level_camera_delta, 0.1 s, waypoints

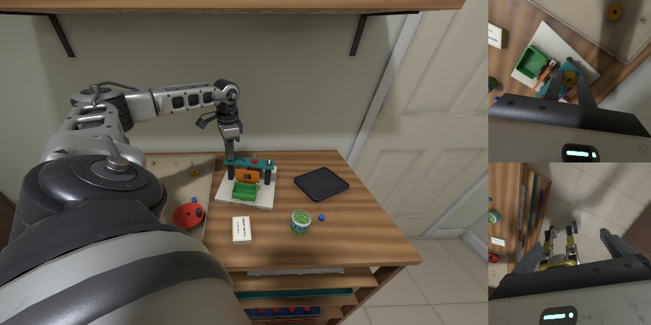R 365 132 -40, 0 100 0, 60 0 -80, 110. L -51 364 536, 0 100 0, -29 0 96, 29. Base. Head 53 37. Camera 497, 0 60 80, 100 0 0

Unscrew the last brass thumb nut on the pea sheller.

R500500500 L501501500500506500471 B500500500 E495499
